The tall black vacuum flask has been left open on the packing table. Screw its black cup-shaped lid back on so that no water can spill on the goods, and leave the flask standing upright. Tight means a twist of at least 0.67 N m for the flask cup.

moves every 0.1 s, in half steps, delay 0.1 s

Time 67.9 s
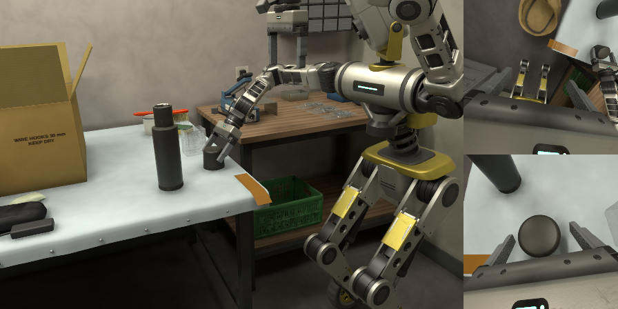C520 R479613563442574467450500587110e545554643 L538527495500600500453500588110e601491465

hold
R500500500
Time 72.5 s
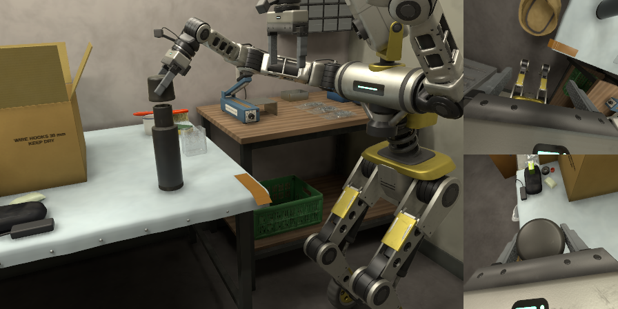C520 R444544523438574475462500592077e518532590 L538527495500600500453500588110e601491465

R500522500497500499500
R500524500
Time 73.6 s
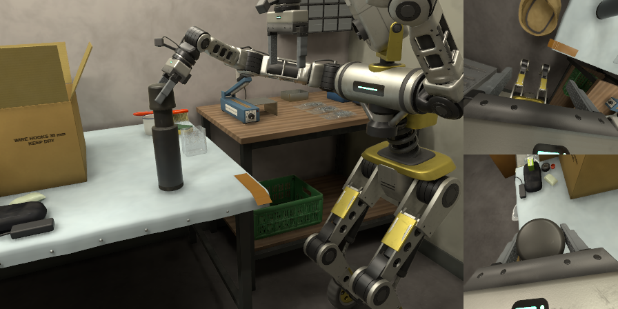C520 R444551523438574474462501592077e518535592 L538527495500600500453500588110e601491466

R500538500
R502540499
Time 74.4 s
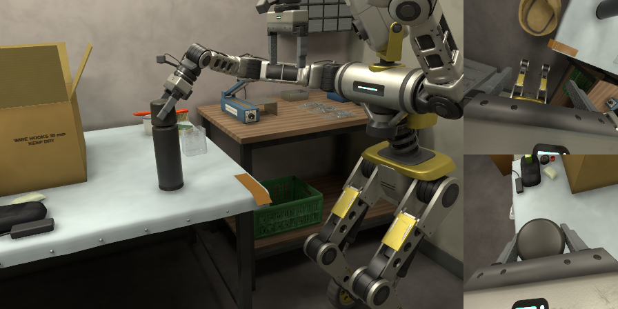C520 R444562523438574474462500592077e517541595 L538527495500600500453500588110e601491466

hold
R500504500500500500533
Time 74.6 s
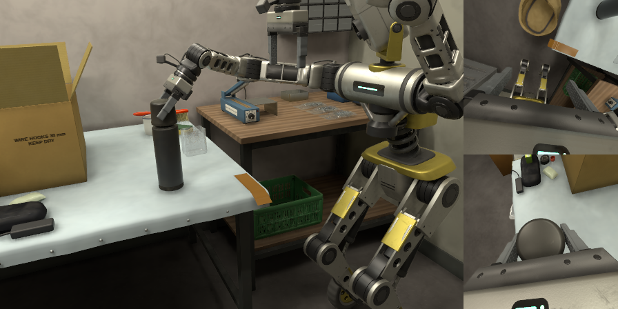C520 R444562523438574474462500592077e517541595 L538527495500600500453500588110e601491466

hold
hold
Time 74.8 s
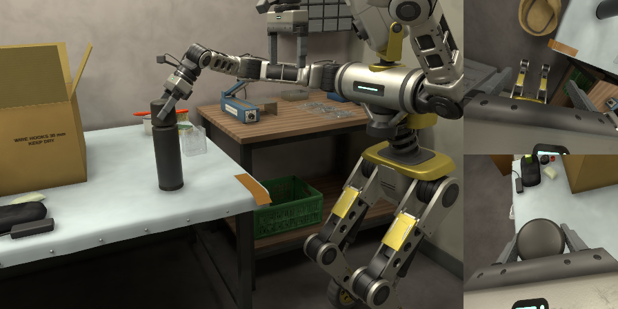C520 R444562523438574474462500592081e517541595 L538527495500600500453500588110e601491466

hold
hold
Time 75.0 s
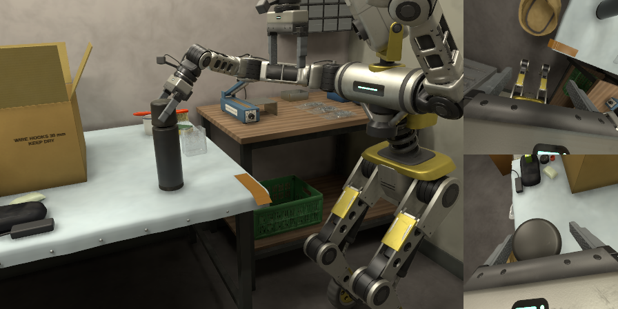C520 R444563523438574474462500592110e517541595 L538527495500600500453500588110e601491466

R500500500498500504500
R500504500496500509500
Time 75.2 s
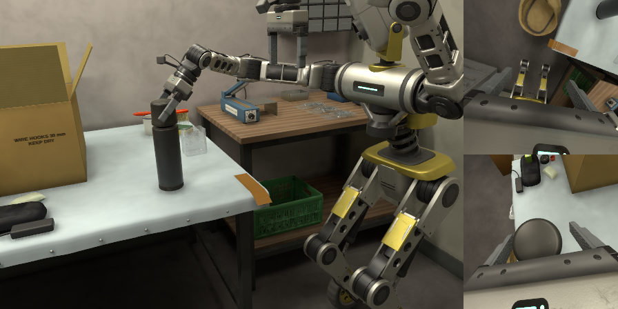C520 R444563523438574474462500592110e517541595 L538527495500600500453500588110e601491466

R501506502494500517500
R501510502491500524500
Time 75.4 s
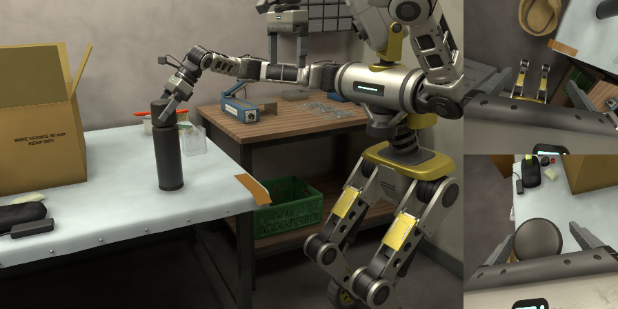C520 R444563523436572473462500592110e518542596 L538527495500600500453500588110e601491466

R502510503487500529500
R504512502486500531500
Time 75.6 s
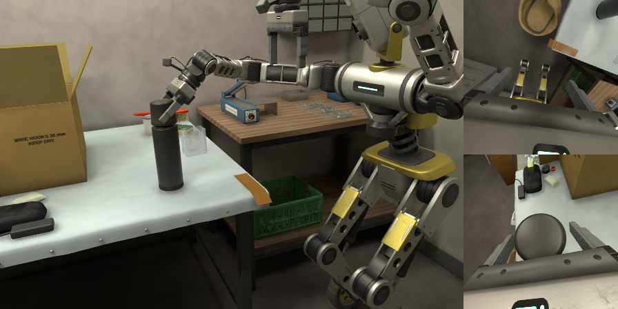C520 R444564523430565471462500592110e518544600 L538527495500600500453500588110e601491466

R504512502487500533500
R503516501489500532500e508526530
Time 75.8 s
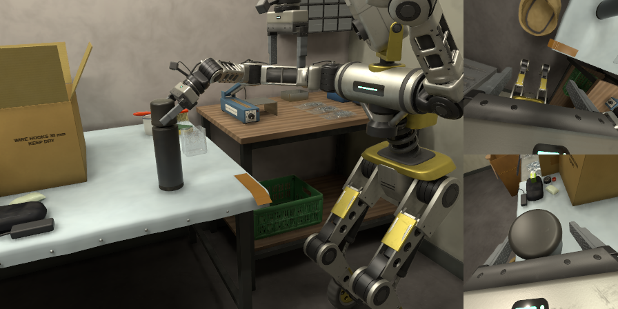C520 R445565523423555468462500592110e519547605 L538527495500600500453500588110e601491466

R500528500488500528500e508528521 Le499502503
R499542498490500522500
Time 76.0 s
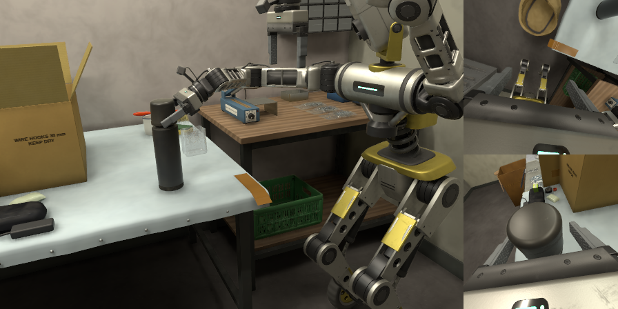C520 R445567524417544466462500592110e520550608 L538527495500600500453500588110e601492466

R494556497493500516500
R491564496495500512500
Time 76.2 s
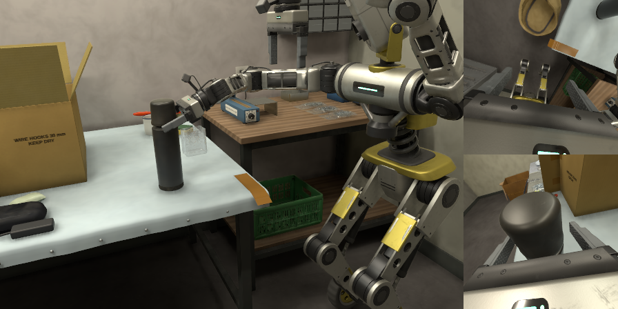C520 R445571523414535464462500592110e521554609 L538527495500600500453500588110e601492466

R492552498
R495534499499500503500
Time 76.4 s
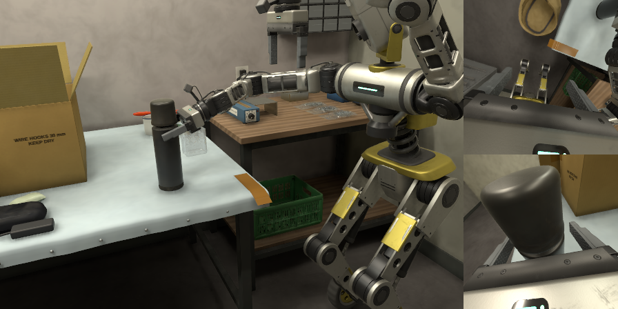C520 R444578523412531464462500592110e521558609 L538527495500600500453500588110e601491466

R497514499
hold
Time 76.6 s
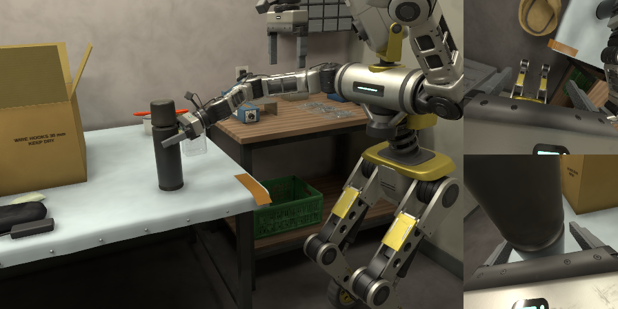C520 R443582523412530464462500592110e521560609 L538527495500600500453500588110e601491466

R500500500
R500500500500500500460
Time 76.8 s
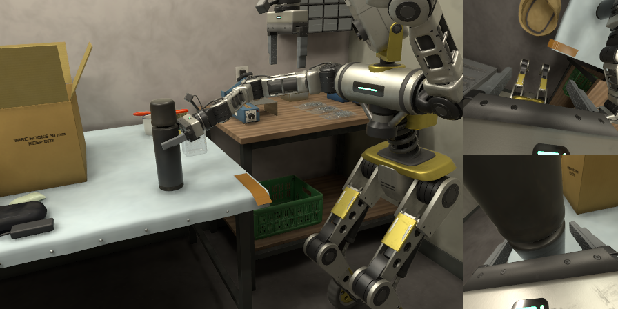C520 R443583523412530463462500592110e521561609 L538527495500600500453500588110e601491466

R500500500500500500460
R500500500500500500460
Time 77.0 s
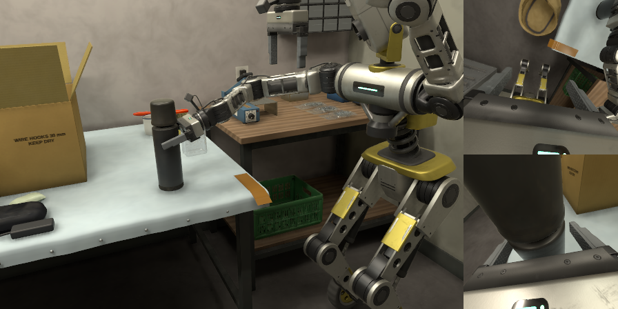C520 R443583523412530463462500592086e521561609 L538527495500600500453500588110e601491466

R498500501500500500460
R499500503500500500490
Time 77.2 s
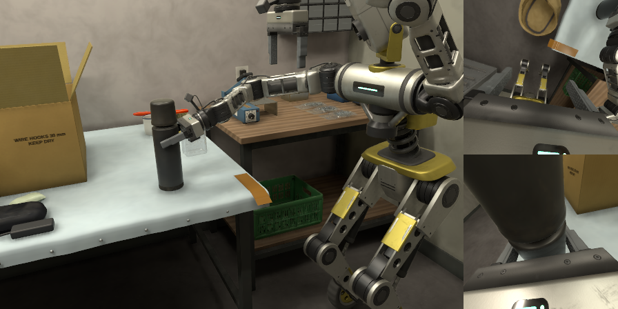C520 R443583523412530463462500592077e521561608 L538527495500600500453500588110e601491466

R499500503500500500490
R499500503500500500490
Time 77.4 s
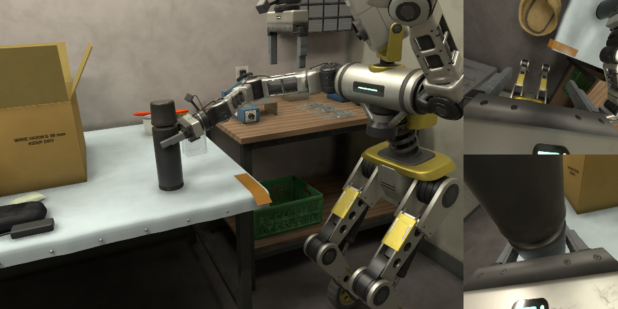C520 R443583523412530463461500592077e521561609 L538527495500600500453500588110e601492466

hold
hold
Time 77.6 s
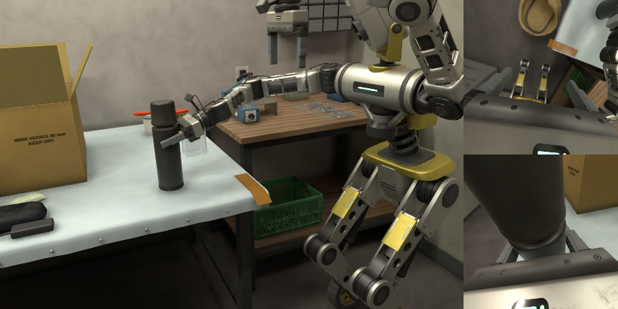C520 R443583523412530463461500592077e521561609 L538527495500600500453500588110e601492466

hold
hold
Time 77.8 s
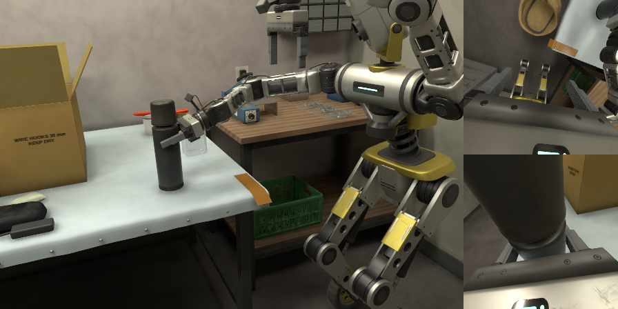C520 R443583523412530463461500592077e521561609 L538527495500600500453500588110e601492466

R501496502
R506494503
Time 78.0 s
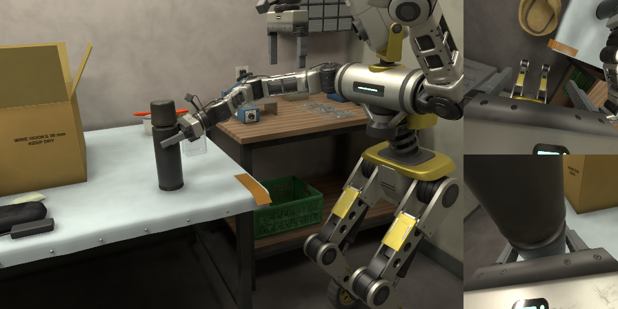C520 R443583523412530463461500592077e521561609 L538527495500600500453500588110e601492466

R522490506
R539486507e507490519
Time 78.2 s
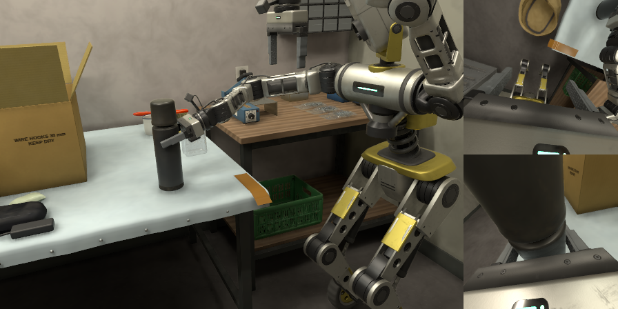C520 R444583523412529463462500592077e521561609 L538527495500600500453500588110e601492466

R558486508e510490524
R569486511e512494528
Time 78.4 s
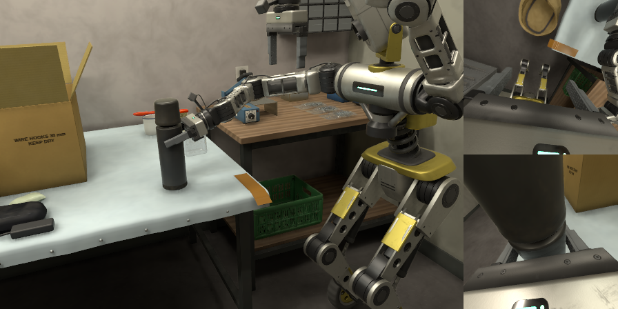C520 R447583524412530464462500592077e522560611 L538527495500600500453500588110e601491466

R572488512e513498530
R564488511498500504500
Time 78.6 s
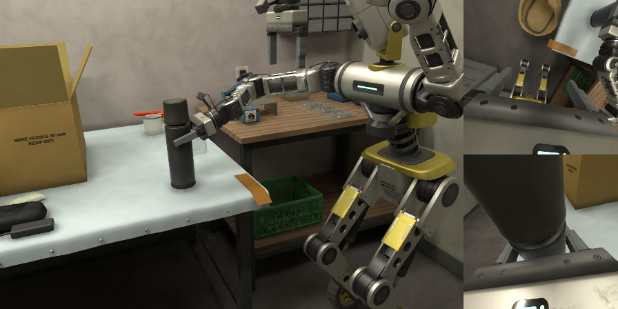C520 R455583525412531464462500592077e523560614 L537527495500600500453500588110e601491465

R552492506
R538494506
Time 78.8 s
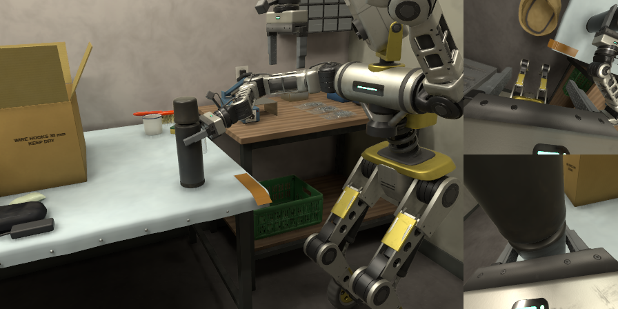C520 R462583526412531464462500592077e525560617 L538527495500600500453500588110e601491466

R524498502
R515500503
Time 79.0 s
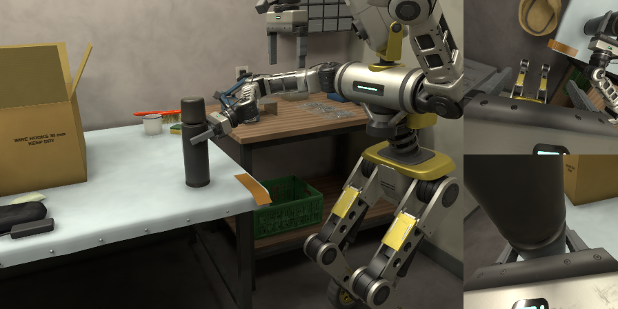C520 R466583527412529463462500592077e526561618 L538527495500600500453500588110e601491466

hold
hold
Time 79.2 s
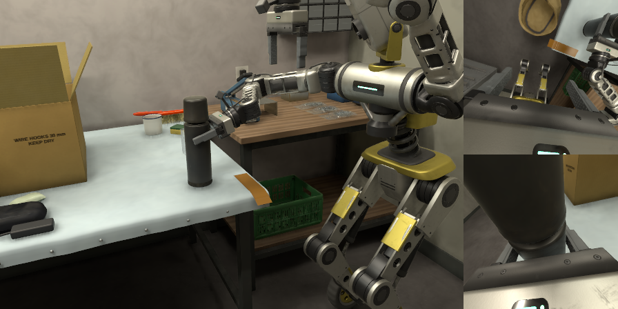C520 R467582527411529463462500592077e526561619 L538527495500600500453500588110e601491466

hold
R504500500499500498533 L498504501499502503500
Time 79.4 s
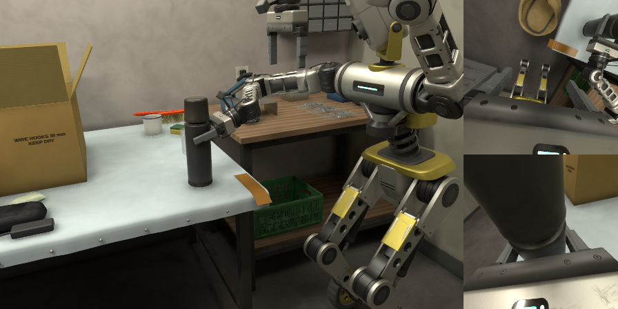C520 R468582527411529463462500592077e526561619 L538527495500600500453500588110e601491466

R504500500501500497500 L495510503500504507500
R503492501503500494500 L490520506501508513500
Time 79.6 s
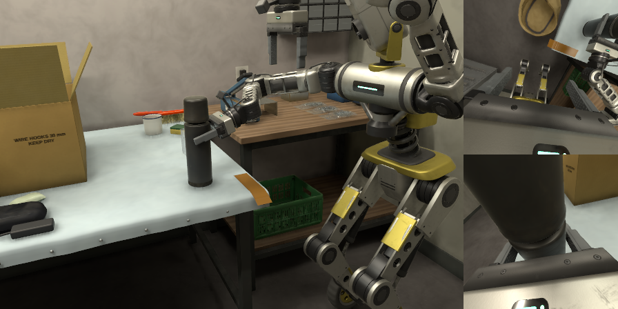C520 R468582527412528463462500592098e526561619 L538527495499600500454500589110e601491465

R501478502505500488500 L482528506501512518500
R501456502508502479500 L479536508499514522500
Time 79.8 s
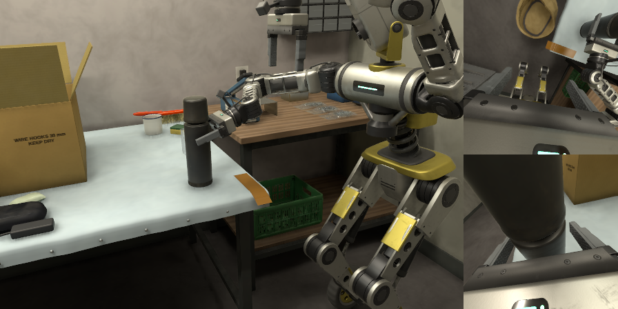C520 R468582527412531463462500592110e526560619 L536529495495600500456498590110e602491464

R502440503512502470500 L477540509499516526500
R506432503515500466500e487442482 L476542510500516528500
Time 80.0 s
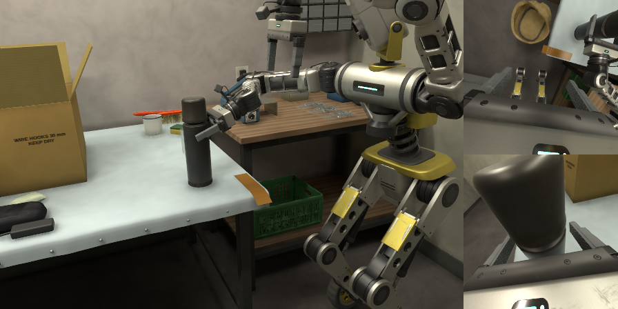C520 R468577528414538465462500593110e525557618 L534533496487599500461495592110e603491461

R509434504516498463500 L476540510500516528500
R506450503516500463500 L477542511500516528500e515502478
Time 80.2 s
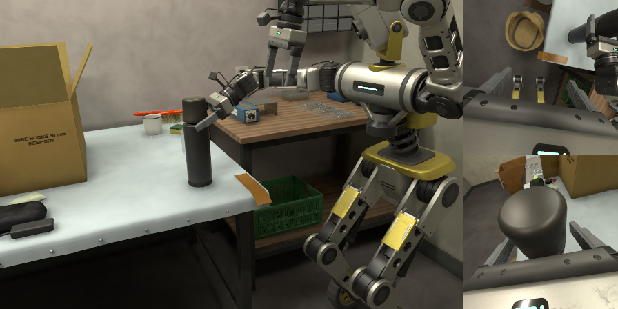C520 R469570528420550467462500593110e524551617 L532537497477597501467491594110e605491458

R505470501516500463500 L477542511500518528500e514504480
R504486500516500463500 L477540511500518528500e510504481
